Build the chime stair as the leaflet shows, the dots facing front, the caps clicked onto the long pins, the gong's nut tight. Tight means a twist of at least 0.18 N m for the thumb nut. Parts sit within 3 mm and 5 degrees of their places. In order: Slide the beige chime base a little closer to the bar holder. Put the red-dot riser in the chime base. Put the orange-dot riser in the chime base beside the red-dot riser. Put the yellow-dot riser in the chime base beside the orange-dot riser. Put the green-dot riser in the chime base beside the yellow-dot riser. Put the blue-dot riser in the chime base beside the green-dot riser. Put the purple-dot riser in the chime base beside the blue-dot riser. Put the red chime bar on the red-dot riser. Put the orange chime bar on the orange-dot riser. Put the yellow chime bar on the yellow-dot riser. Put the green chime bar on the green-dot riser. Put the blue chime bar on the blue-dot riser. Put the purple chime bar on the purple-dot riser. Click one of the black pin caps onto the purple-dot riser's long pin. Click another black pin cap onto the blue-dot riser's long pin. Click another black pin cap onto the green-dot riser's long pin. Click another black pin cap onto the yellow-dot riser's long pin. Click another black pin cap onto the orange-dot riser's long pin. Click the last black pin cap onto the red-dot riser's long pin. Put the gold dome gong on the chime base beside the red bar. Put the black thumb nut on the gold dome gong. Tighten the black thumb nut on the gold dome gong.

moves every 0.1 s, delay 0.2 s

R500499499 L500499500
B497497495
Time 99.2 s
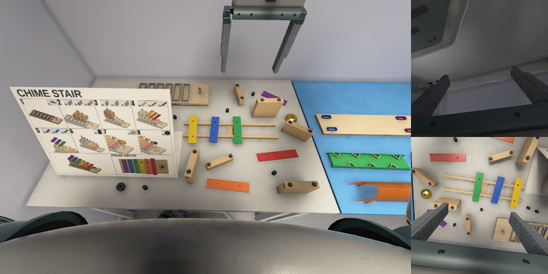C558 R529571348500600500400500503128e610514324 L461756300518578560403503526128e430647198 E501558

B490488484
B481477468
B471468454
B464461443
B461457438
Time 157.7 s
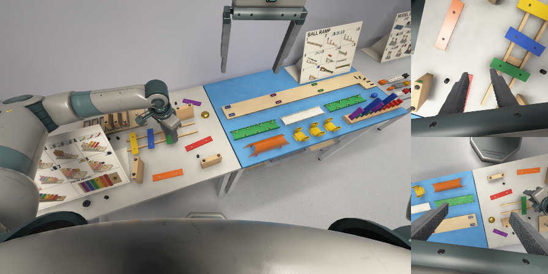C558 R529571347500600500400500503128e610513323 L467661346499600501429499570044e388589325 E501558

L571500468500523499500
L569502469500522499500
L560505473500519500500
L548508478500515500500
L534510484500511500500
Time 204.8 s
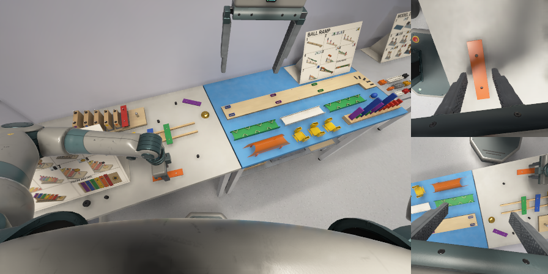C558 R529571347500600500400500503128e610513323 L455685314500600500478500597052e373600307 E501558

L501510499
hold
hold
hold
hold
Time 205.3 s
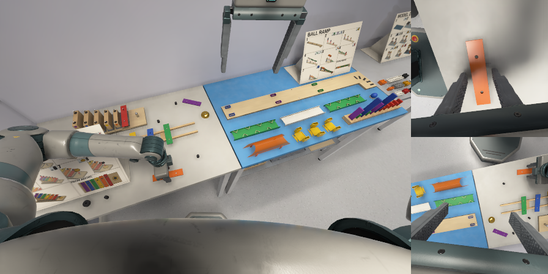C558 R529571347500600500400500503128e610513323 L455690314500600500477500597052e373602306 E501558

L500499499500500500479
hold
hold
L500499499501500500497
hold
hold
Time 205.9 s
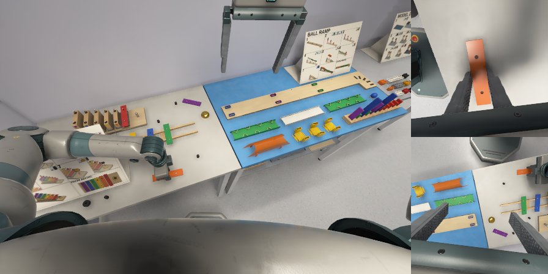C558 R529571347500600500400500503128e610513323 L455690314500600499477500597032e373602306 E501558

L501499499500500500496
L501499499500500500509
hold
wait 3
L499489505500498500500e499491506
L498479513500495500500
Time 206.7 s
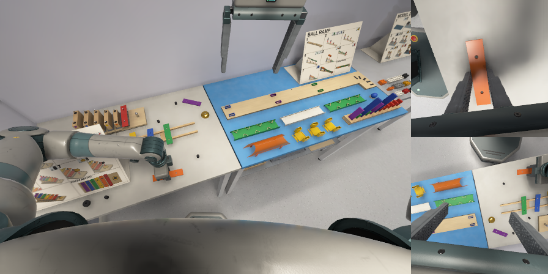C558 R529571347500600500400500503128e610513323 L455690314500600500477500597032e373602306 E501558

L494473532500488500500
L490473549500482500500
L484477563500476500500
L479480569500473500500
L474483571500470500500
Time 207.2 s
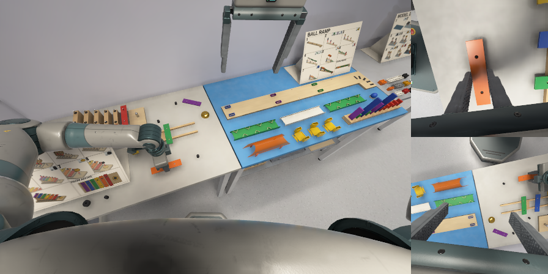C558 R529571347500600500400500503128e610513323 L452681328500600500461500592032e372595310 E501558

L470484571501469500500
L465485568501468501500e498485507
L461486565501468501500e498485507
L456486561501468501500
L451486557501467500500
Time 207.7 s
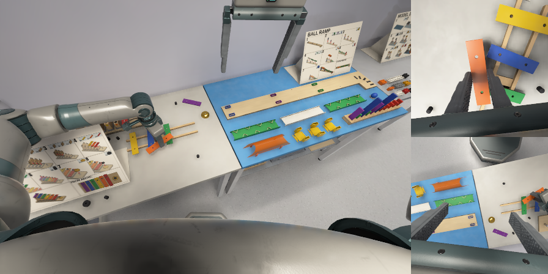C558 R529571347500600500400500503128e610513323 L440676356500600499426500568032e370589312 E501558

L446486552501467500500
L442486548501467500500
L438486543501468501500
L435486539501468501500
L431486533501468501500e494488500
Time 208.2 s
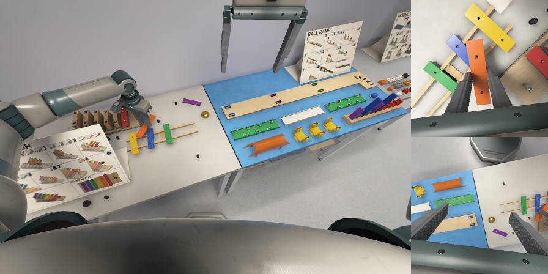C558 R529571347500600500400500503128e610513323 L419671377500600499404500528032e368584312 E501558

L428487528501469501500
L427489523501470501500
L430493519501472501500
L439498513501476501500
L451502509501482501500
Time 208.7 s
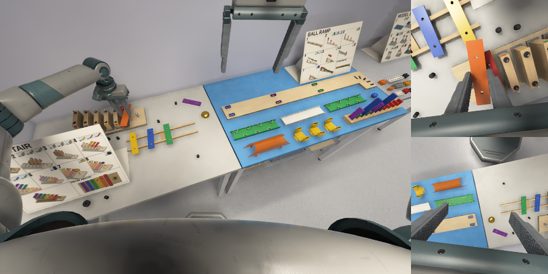C558 R529571347500600500400500503128e610513323 L391667389500600499401500486032e365580310 E501558

L468505504501488501500
L482506502
L492504500
L497502499500499500500
hold
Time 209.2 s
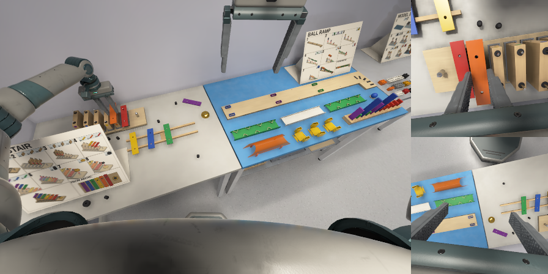C558 R529571347500600500400500503128e611513323 L378669392499600500405500469032e365581310 E501558

L501499499
hold
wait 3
L502497499
hold
hold
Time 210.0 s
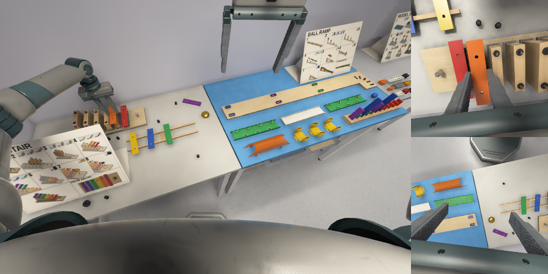C558 R529571347500600500400500503128e610513323 L377669392500600500405500469032e365581310 E501558

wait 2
L501500498
L501501498500499500500
L501503498
L501505498
L501506499
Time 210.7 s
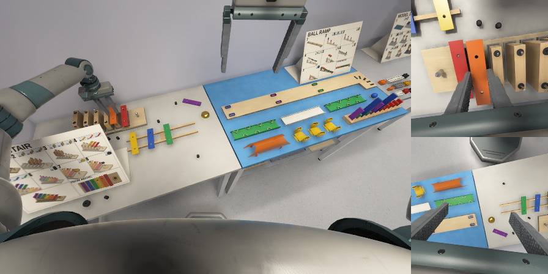C558 R529571347500600500400500503128e610513323 L377669392500600500405500468032e365581310 E501558

L501506499
L501505499
L501506499
L501506499
L501505499
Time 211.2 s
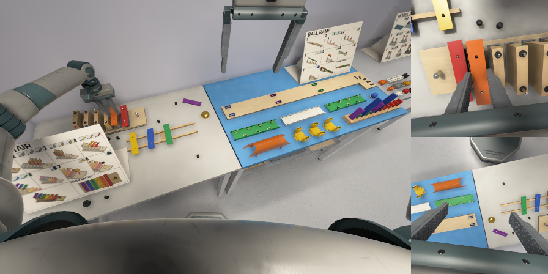C558 R529571347500600500400500503128e610513323 L378672392500600500405500468032e366583310 E501558

L502503499
hold
L501500498
L501499498
hold
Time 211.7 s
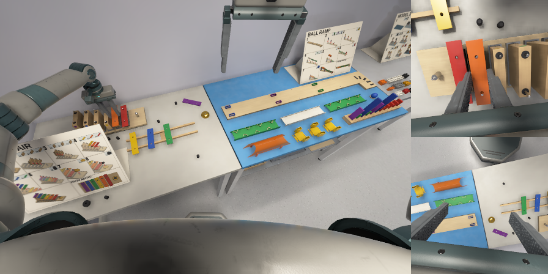C558 R529571347500600500400500503128e610513323 L378674392500600500405500468032e367584310 E501558

hold
L501498499500500500514
L501498499500500500504
L501497499
L501489499
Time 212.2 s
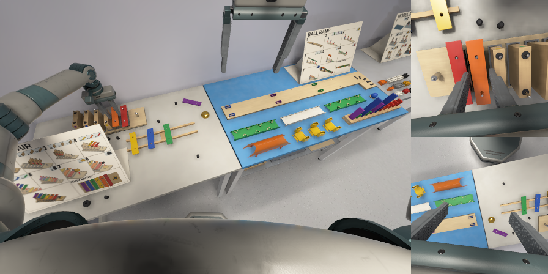C558 R529571347500600500400500503128e610513323 L378674392500600500405500468036e366584310 E501558

L501480499e497489502
L501473499
L501473498
L501478498
L501485498
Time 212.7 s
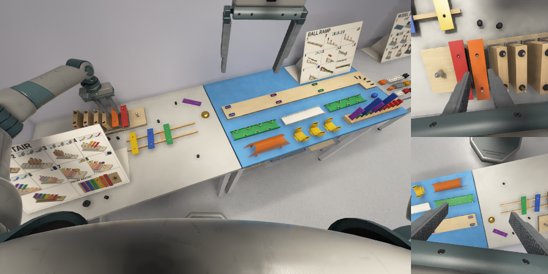C558 R529571347500600500400500503128e610513323 L378668392500600500405500468036e364580310 E501558

L501491499
L501495499
hold
hold
B500499499
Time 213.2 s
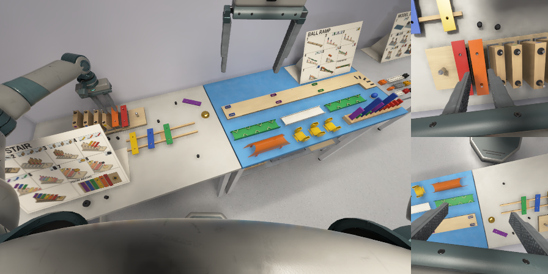C558 R529571347500600500400500503128e610513323 L378664392500600500405500468036e363578309 E501558

B503493489
B507482472
B511470455
B514463445
B515461442
B514464446
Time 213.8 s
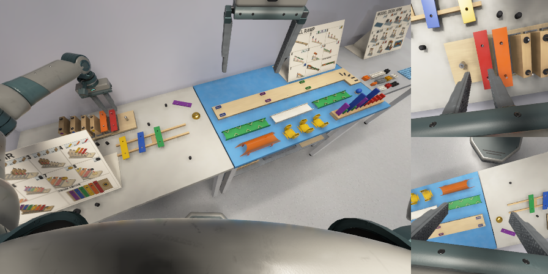C558 R531571347501600500400501503128e619514321 L380665392501600500405501468036e371578314 E501558

B510473459
B505486478
hold
hold
hold
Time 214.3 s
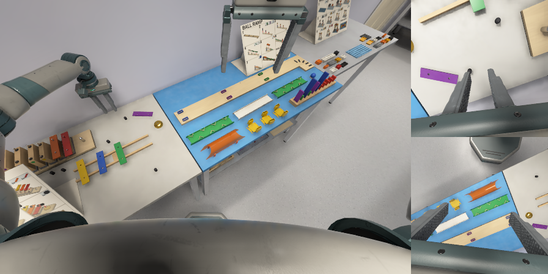C558 R528571346499600500400499503128e607513322 L376663391499600499405499468036e360578308 E501558

hold
hold
hold
hold
hold
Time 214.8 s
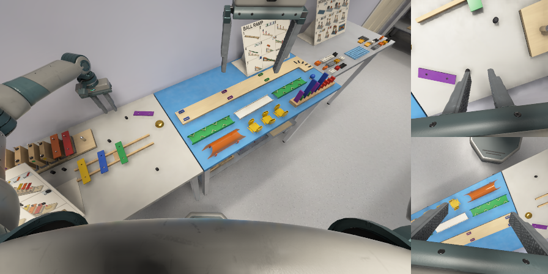C558 R529571347500600500400500503128e611513323 L378664392500600500405500468036e363578309 E501558

hold
hold
hold
hold
hold
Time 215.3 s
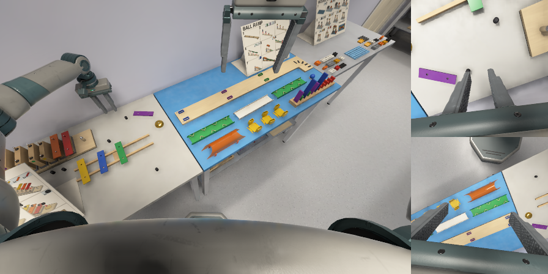C558 R529571347500600500400500503128e611513323 L378664392500600500405500468036e364578310 E501558

E503500
E520498
E549494
E583490
E612486
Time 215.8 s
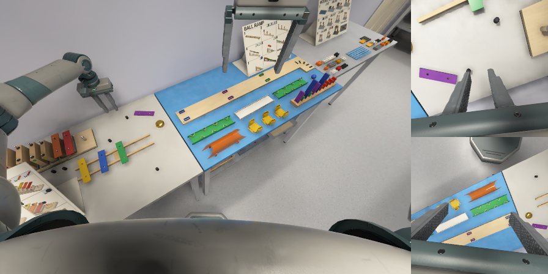C558 R534571346500600500400500507128e614513318 L384664397500600500404500472036e367578315 E504558

E628485
E628485
E612487
E583490
hold
